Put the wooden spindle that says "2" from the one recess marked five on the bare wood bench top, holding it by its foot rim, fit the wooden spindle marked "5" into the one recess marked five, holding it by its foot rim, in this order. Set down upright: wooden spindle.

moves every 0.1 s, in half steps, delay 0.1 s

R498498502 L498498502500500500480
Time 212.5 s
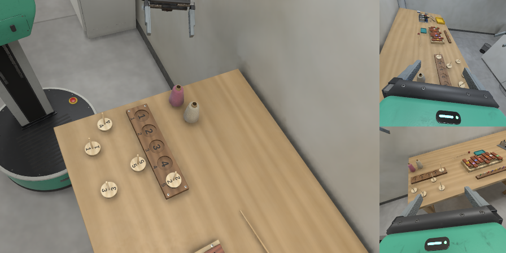C559 R412654293584551520525497403110e303691301 L502643400511545411401495485110e478683512

L498506487
L501516464
L503528440
L505536420
L505542407
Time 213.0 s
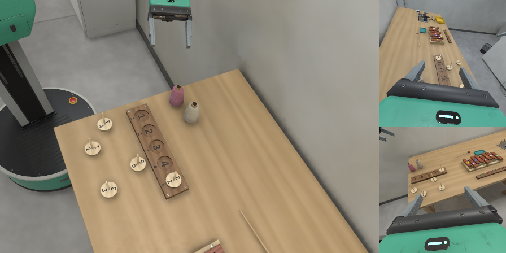C559 R412654293584551520525497403110e303691301 L503650386511545411401495486090e483678510

L506544403e539480452
L505546405502496500500e536506425
L506548403506492501500e532528402
L507550406513488505500e528536383
L507550408521482508500
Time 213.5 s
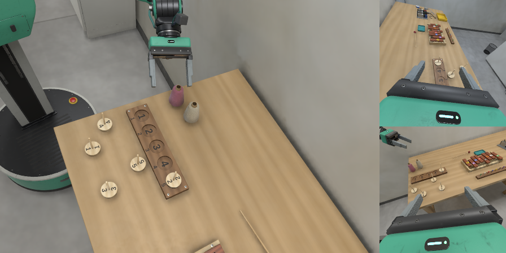C559 R412654293584551520525497403110e303691301 L505662363514550414402494481090e492680490

L506546414527478509500
L506544422529476507500
L505542428529476507500
L505540432529476509500
L506542434529476509500
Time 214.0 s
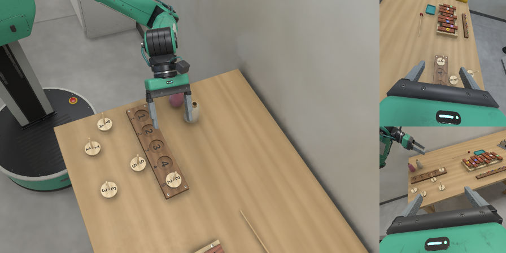C559 R412654293584551520525497403110e303691301 L508675342524571434409494460090e495682458

L506546436529478509500
L507554438529478509500
L509560443527478509500
L508560455521482506500
L507552471514488503500
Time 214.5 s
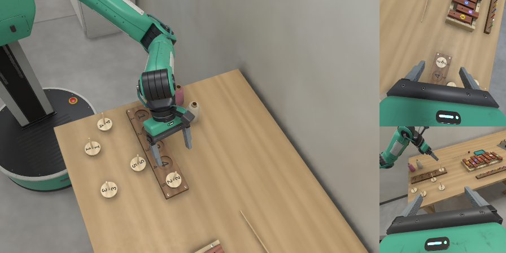C559 R412654292584551520525497403110e303691301 L510690326528586458419499442090e492681433

L506538487508494501500
L503522494
L502510498502498500500
L500504500
L500502502
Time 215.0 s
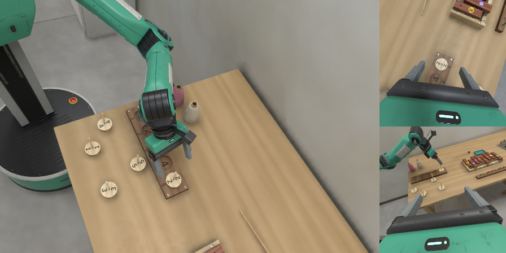C559 R412654293584551520525497403110e303691301 L511697324529588463421501439090e490681430

hold
L500500502
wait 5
L499496504
hold
L499496504
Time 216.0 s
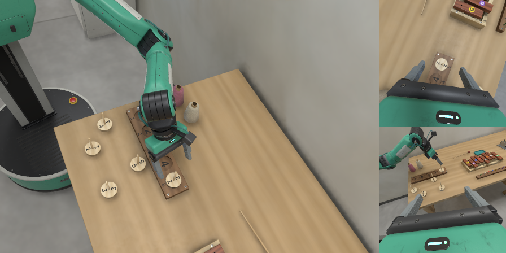C559 R412654293584551520525497403110e303691301 L511697324529588463421501439090e490681430

hold
hold
L503520496498500500482
L506544489
L507568485e481528492
L508576487500500500500
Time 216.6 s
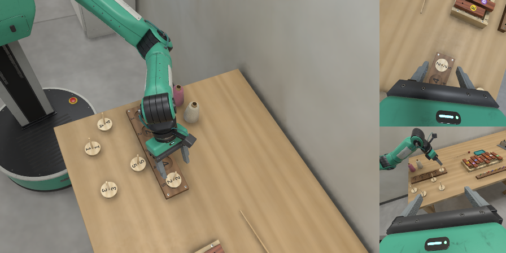C559 R412654293584551520525497403110e303691301 L512703323529588463421500439072e489684430

L503574493
L503558496
L500538500
L500520502
L500510502
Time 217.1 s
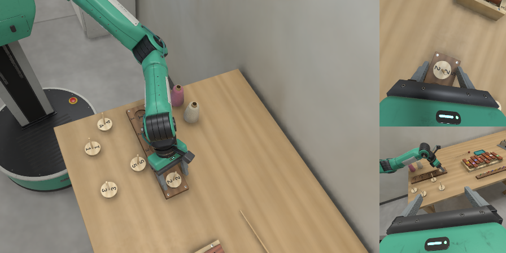C559 R412654293584551520525497403110e303691301 L513719321529588463421500439072e486689431

L500504502
hold
hold
L500498502
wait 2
L498498502500500500464
hold
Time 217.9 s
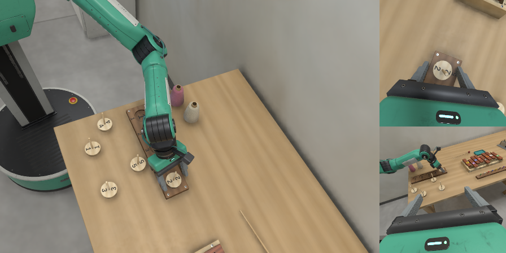C559 R412654293584551520525497403110e303691301 L513720321529588463421500439067e486690431

hold
L500498502
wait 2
L500488502
L498474502
L485462491500498500500
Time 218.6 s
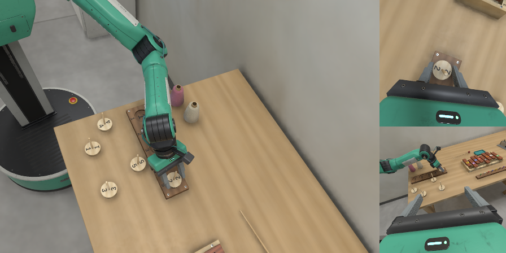C559 R412654293584551520525497403110e303691301 L513718321529588463421500439049e486689431

L464460473500494500500
L444468453500488500500
L426484437500484500500e471488425
L421500432500484500500e471480425
L426512437500484498500e478470431
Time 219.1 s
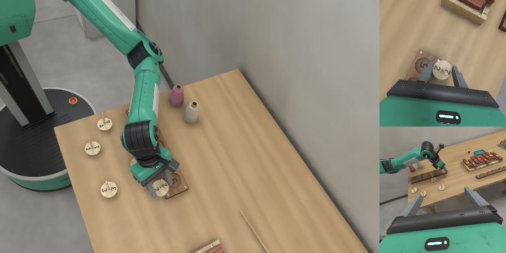C559 R412654292584551520525497403110e303691301 L497713306533588467429500430049e481685416

L442526453500488498500e485472448
L466542473500492500500e491484472
L486542489e492498488
L496532499498498502500
L498518502
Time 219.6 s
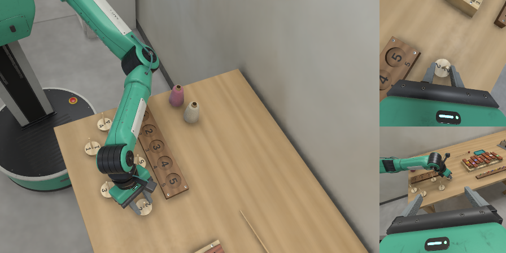C559 R412654293584551520525497403110e303691301 L490722300535588468432500426036e479682409

L500498502500500500500
hold
hold
hold
hold
L499498504500500500536
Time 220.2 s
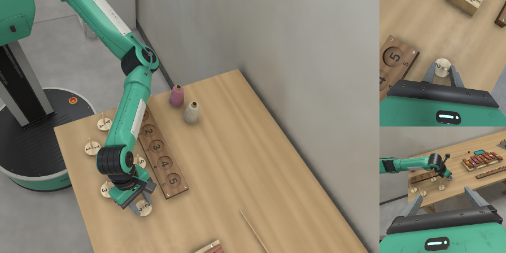C559 R412654293584551520525497403110e303691301 L490722300535588468432500426036e479682409

hold
hold
hold
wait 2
L502502498
L505504495
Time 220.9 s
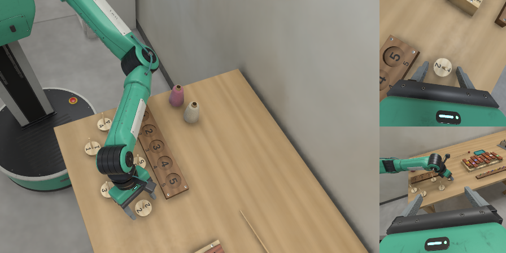C559 R412654293584551520525497403110e303691301 L490722300535588468432500426072e479682409

L505504497
L500502500
hold
hold
L500498502
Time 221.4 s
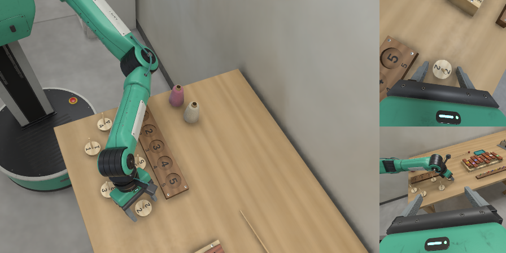C559 R412654293584551520525497403110e303691301 L491723299535588469432500426072e478682409

hold
hold
L500498502500500500464
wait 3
L499490504
L499476504
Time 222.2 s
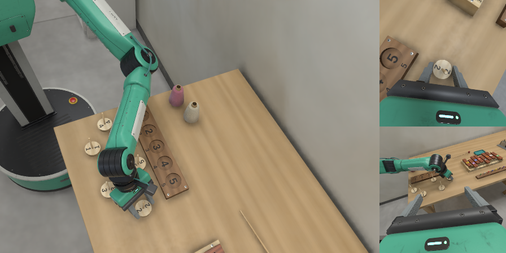C559 R412654293584551520525497403110e303691301 L491723299535588469432501426049e478682409

L499476506
L494496511
L494512513
L497516507
L499512504
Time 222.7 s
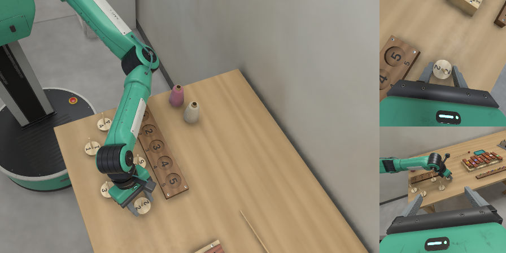C559 R412654293584551520525497403110e303691301 L490722301535588469432501426049e479682410

L500506502
L500502502
hold
hold
L500500502500500502523
hold
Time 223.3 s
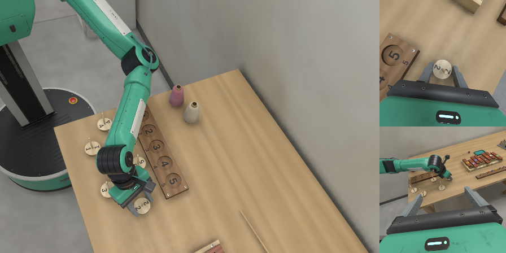C559 R412654293584551520525497403110e303691301 L490723301535588469432500426049e479683410

hold
hold
L499486504
L499466504
L501442504498490500500
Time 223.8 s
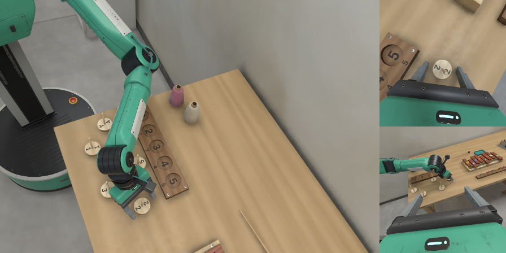C559 R412654293584551520525497403110e303691301 L490722301534589469432500426072e479682410

L501426508500476500500e508460477
L497424516500464500500e511450476
L494430523500460500500e514446478
L491446535502460500500e517448487
L490456543502460500500e520448493
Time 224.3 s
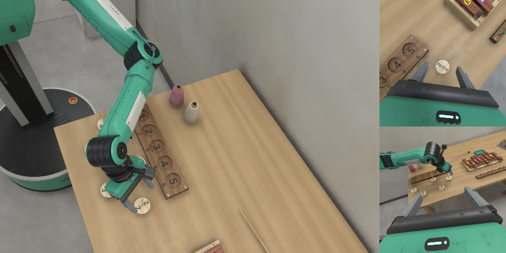C559 R412654293584551520525497403110e303691301 L489704304541588478454499411072e483670406

L487468548500460500500e520450500
L484478552500460502500e520456504
L483486556502460502500e517460505
L483492558502460502500e517462507
L483498560502460500500e516466511
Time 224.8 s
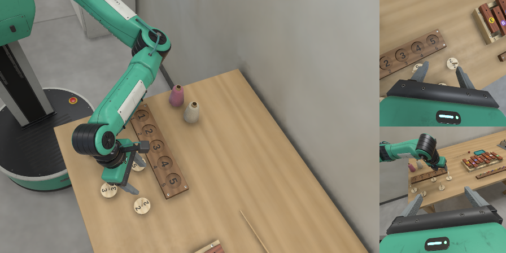C559 R412654293584551520525497403110e303691301 L485698318546589496493499400072e489658408

L478500563502460500500e516468513
L478502563500462500500e516466513
L478508563500464502500e517468517
L482514552502472502500e514472515
L490514531502484502500e506480503
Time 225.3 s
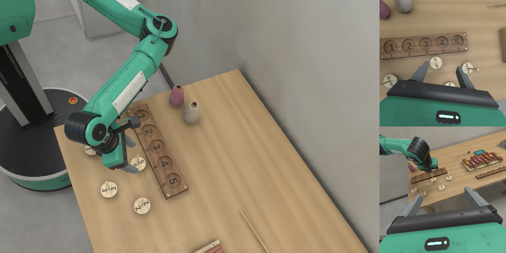C559 R412654293584551520525497403110e303691301 L480699333544589510523499403072e494650413

L494512511502492502500e500490498
L497508504e499492496
Le499484494
L500502502500500500500
Le500488498
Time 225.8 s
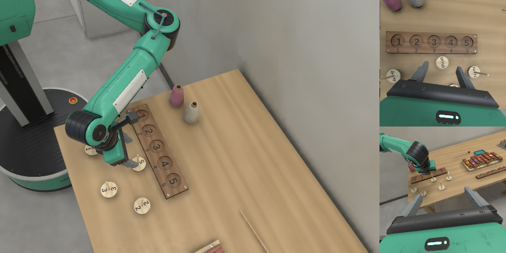C559 R412654293584551520525497403110e303691301 L479702335543589513528500404072e494646412

hold
hold
hold
L509518504e500498500
L519538506e500492498
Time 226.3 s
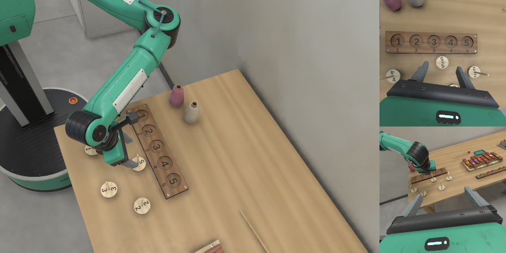C559 R412654293584551520525497403110e303691301 L479702335543589513528500404072e494645413

L524560504e501506504
L522570504
L514568503
L507554503
L502532502
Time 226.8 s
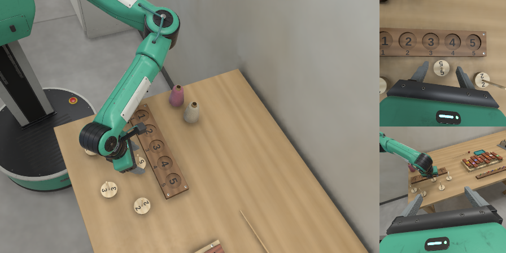C559 R412654293584551520525497403110e303691301 L484719336543589513528501404072e494650413

L500518502
hold
L498504502
hold
hold
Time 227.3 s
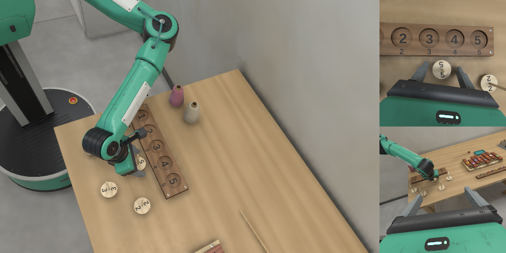C559 R412654293584551520525497403110e303691301 L484723336543589513528500404072e494651413

L500498502
hold
hold
L500498502500498500464
hold
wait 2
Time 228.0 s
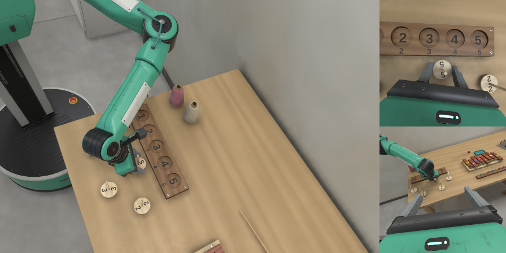C559 R412654293584551520525497403110e303691301 L484723336543589513529500404049e494651413

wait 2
L500490502
L499474504
L502458502498508500500
L508448499498522500500
L518454493500532500500
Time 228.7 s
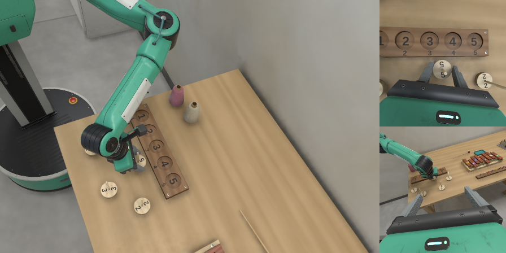C559 R412654293584551520525497403110e303691301 L485716335544589509522500402049e495647415

L528472489502536500500
L535490486500536500500
L535496484500536500500
L533496486498538500500
L531498485498538500500
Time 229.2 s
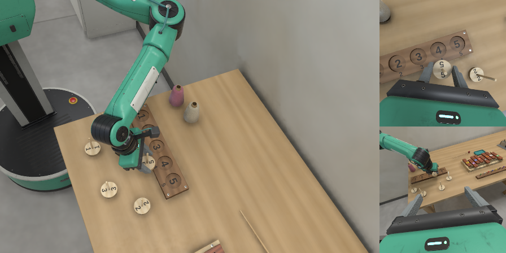C559 R412654293584551520525497403110e303691301 L494712331544589493485500401049e498644421

L529498487500538500500e509488518
L529498487500536500500
L527498487498536500500
L529498487498538500500
L529498487500538500500
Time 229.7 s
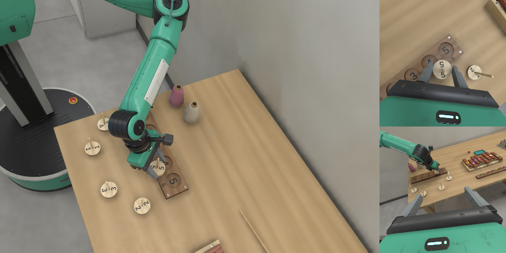C559 R412654293584551520525497403110e303691301 L501712327540589480455500411049e501642427

L529498485500538500500
L531498485500536500500
L533498486500536502500
L533502486498536502500
L531512487498532500500
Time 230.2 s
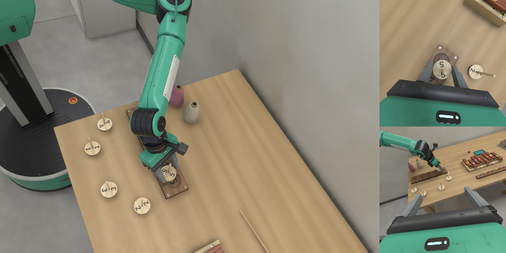C559 R412654293584551520525497403110e303691301 L511713323530589467426500433049e503642432

L522516490500524500500
L509514494500512500500
L500510498
hold
L500500502500502500500
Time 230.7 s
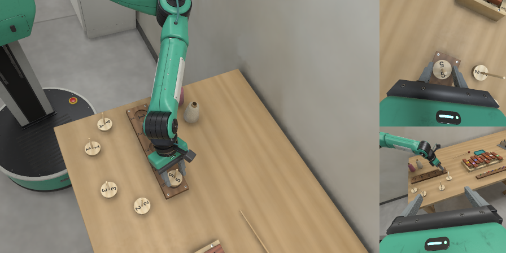C559 R412654293584551520525497403110e303691301 L513716321527589465421500439049e503644432

hold
L500500502
Le499494496
hold
hold
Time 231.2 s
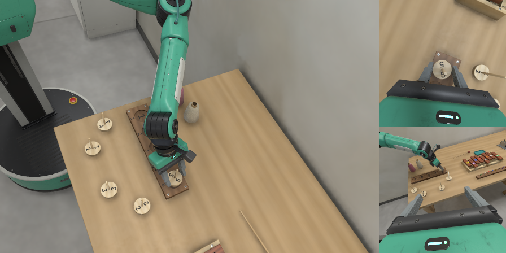C559 R412654293584551520525497403110e303691301 L513717321527589464420500439049e503643432

hold
L496502499
L494508497
L496508499
L500506502
L500506502
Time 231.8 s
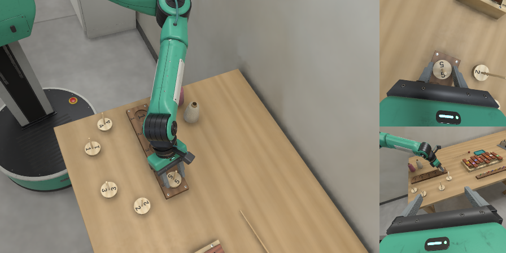C559 R412654293584551520525497403110e303691301 L513719321527590464420500439049e502644431

L500506502
L500504502
L500502502
L498502502
hold
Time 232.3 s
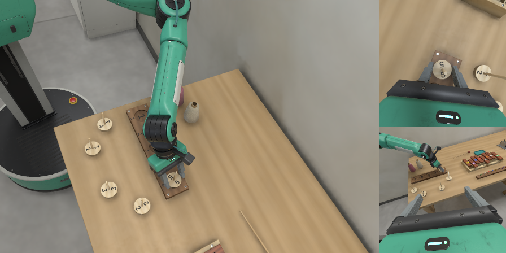C559 R412654293584551520525497403110e303691301 L513720321527589464420500439049e502645431

hold
L498500502500500500529
hold
hold
L500498502
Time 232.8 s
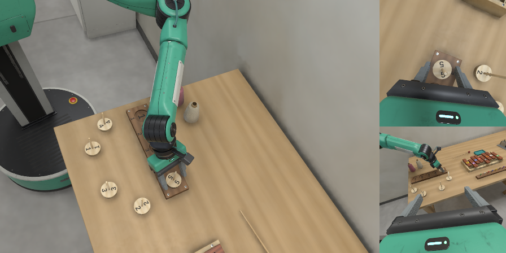C559 R412654293584551520525497403110e303691301 L513720321527589464420500440078e502645431

L500490502
L500474502
L497450504
L493430507
L487416516
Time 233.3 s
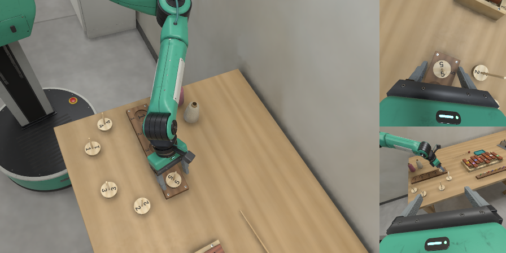C559 R412654293584551520525497403110e303691301 L512711321527589464420500439078e503641432

L481408525
L478412532
Re502498500 L474422532e505462525
L476436528e504468521
L481452523e503478517
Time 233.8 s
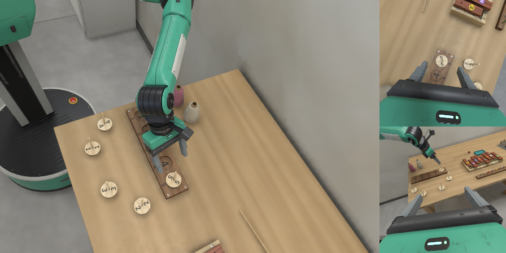C559 R412654293584551520525497403110e303691301 L507690328528589464420500439078e505631440

L489470516
hold
hold
hold
hold
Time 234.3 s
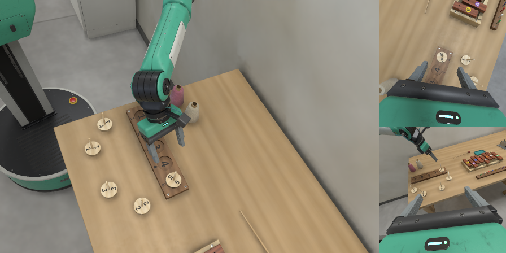C559 R412654293584551520525497403110e303691301 L506687330527589464421500439078e505630442

hold
hold
hold
hold
hold
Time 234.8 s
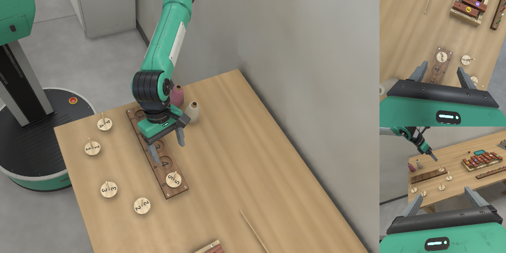C559 R412654293584551520525497403110e303691301 L506687330527589464421500439078e505630442

hold
hold
hold
hold
hold
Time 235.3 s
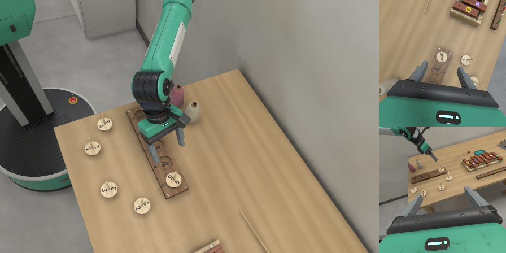C559 R412654293584551520525497403110e303691301 L506687330527589464421500439078e505630442

done
